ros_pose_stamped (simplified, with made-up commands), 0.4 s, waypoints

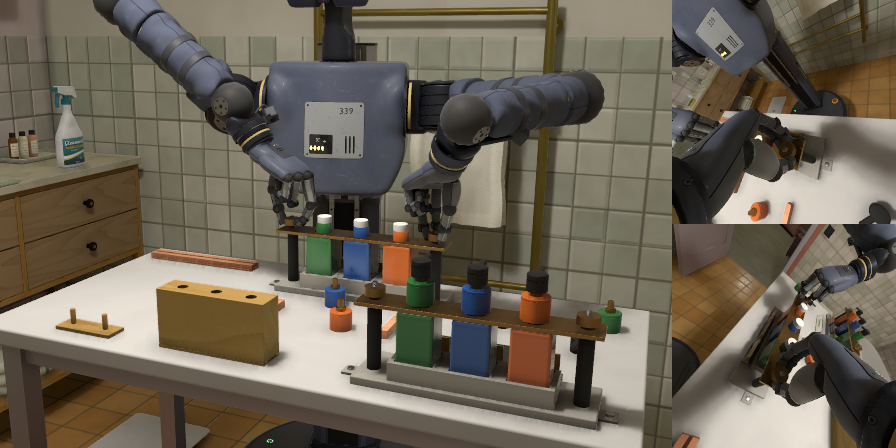R 396 -36 976, 0 0 -100, 29 96 0, 18, tips 14 30 124, 23 64 125, 6 62 124, -10 43 56, -22 42 51. L 464 215 974, 0 -1 -100, 89 45 -1, 18, tips 15 -30 124, 25 -64 125, 5 -62 125, -10 -42 56, -22 -41 51. Base. Camera 1655 211 1277, -96 -13 -24, -13 99 0
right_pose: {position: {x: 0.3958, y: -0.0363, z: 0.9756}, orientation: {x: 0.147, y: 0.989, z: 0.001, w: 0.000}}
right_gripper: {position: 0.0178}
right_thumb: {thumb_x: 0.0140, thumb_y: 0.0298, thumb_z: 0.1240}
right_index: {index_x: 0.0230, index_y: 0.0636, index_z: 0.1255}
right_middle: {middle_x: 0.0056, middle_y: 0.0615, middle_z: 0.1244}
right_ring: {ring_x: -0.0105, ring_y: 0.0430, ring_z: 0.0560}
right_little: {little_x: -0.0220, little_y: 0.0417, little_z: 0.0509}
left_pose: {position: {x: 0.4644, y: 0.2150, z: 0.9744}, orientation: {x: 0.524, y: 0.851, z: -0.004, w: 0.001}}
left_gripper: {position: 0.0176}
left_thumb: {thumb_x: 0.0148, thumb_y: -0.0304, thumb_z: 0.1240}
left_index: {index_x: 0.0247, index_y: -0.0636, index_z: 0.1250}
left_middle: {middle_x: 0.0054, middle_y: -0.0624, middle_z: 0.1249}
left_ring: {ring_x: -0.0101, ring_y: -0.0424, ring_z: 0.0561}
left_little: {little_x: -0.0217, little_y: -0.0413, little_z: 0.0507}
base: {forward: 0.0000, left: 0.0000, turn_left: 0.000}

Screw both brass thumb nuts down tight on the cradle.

right_pose: {position: {x: 0.3934, y: -0.0352, z: 0.9757}, orientation: {x: 0.209, y: 0.978, z: 0.000, w: 0.002}}
right_gripper: {position: 0.0025}
right_thumb: {thumb_x: 0.0210, thumb_y: 0.0570, thumb_z: 0.1138}
right_index: {index_x: 0.0215, index_y: 0.0490, index_z: 0.1204}
right_middle: {middle_x: 0.0060, middle_y: 0.0517, middle_z: 0.1196}
right_ring: {ring_x: -0.0107, ring_y: 0.0433, ring_z: 0.0559}
right_little: {little_x: -0.0212, little_y: 0.0410, little_z: 0.0517}
left_pose: {position: {x: 0.4631, y: 0.2165, z: 0.9752}, orientation: {x: 0.573, y: 0.819, z: 0.001, w: 0.001}}
left_gripper: {position: 0.0027}
left_thumb: {thumb_x: 0.0181, thumb_y: -0.0564, thumb_z: 0.1133}
left_index: {index_x: 0.0219, index_y: -0.0507, index_z: 0.1203}
left_middle: {middle_x: 0.0059, middle_y: -0.0503, middle_z: 0.1198}
left_ring: {ring_x: -0.0106, ring_y: -0.0419, ring_z: 0.0567}
left_little: {little_x: -0.0213, little_y: -0.0414, little_z: 0.0506}
base: {forward: -0.0001, left: 0.0000, turn_left: 0.000}
